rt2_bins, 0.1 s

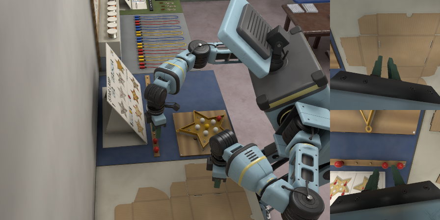R 585 48 72, -1 0 -100, -36 93 1, 35. L 361 338 112, -1 0 -100, 13 99 0, 16. Base. Camera 569 1186 1222, -1 -74 -67, -100 0 1

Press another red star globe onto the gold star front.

0 128 128 125 128 128 128 175 128 128 128 128 128 128 217 128 128 128
